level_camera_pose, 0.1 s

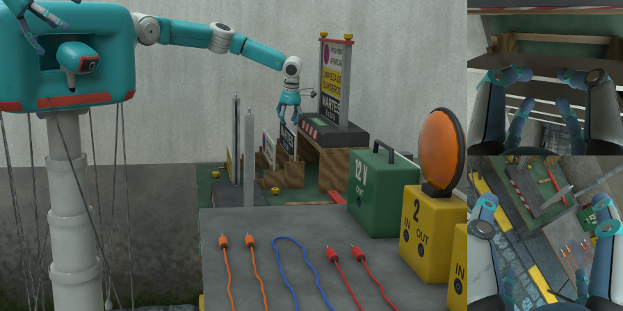R -406 4 1217, 69 61 39, 48 3 -88, 126, tips 0 -73 123, 72 0 123, 0 72 123, -72 0 123. L 213 366 1941, -2 97 22, 77 16 -62, 43, tips 0 28 123, 29 0 123, 0 -28 123, -28 0 123. Base. Camera 1300, 0 25 97, 100 0 0
R399501554569561539548503412126t500500500i500500500m500500500r500500500 L553591735498597522577516438043t500500500i500500500m500500500r500500500 B500500500

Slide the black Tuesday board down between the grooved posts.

L553591735498597522577516438042t500498500i499500500m500501500r502500500
